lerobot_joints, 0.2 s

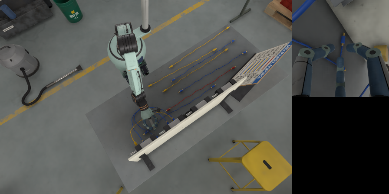R joints 21 40 108 -25 -32 76, 622 -194 898, 80 -9 -59, 19 -90 40, 29, tips 0 -23 147, 20 11 146, -19 11 147. Torso joints 275. Base. Camera 844 -285 2083, -35 13 -93, 54 84 -8
{"j1.pos": 20.7, "j2.pos": 40.2, "j3.pos": 108.3, "j4.pos": -25.1, "j5.pos": -31.9, "j6.pos": 75.9, "grip.pos": 21, "thumb_x.pos": 0.0, "thumb_y.pos": -22.7, "thumb_z.pos": 146.8, "index_x.pos": 20.1, "index_y.pos": 11.4, "index_z.pos": 146.2, "middle_x.pos": -19.2, "middle_y.pos": 11.0, "middle_z.pos": 146.8, "t1.pos": 275.4, "forward.pos": 0.0, "left.pos": 0.0, "turn_left.pos": 0.0}

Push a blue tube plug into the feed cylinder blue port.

{"j1.pos": 21.0, "j2.pos": 44.5, "j3.pos": 108.9, "j4.pos": -22.9, "j5.pos": -34.9, "j6.pos": 72.7, "grip.pos": 21, "thumb_x.pos": 0.0, "thumb_y.pos": -22.4, "thumb_z.pos": 146.8, "index_x.pos": 19.5, "index_y.pos": 11.4, "index_z.pos": 146.6, "middle_x.pos": -19.5, "middle_y.pos": 11.1, "middle_z.pos": 146.9, "t1.pos": 297.5, "forward.pos": 0.0, "left.pos": 0.0, "turn_left.pos": 0.0}
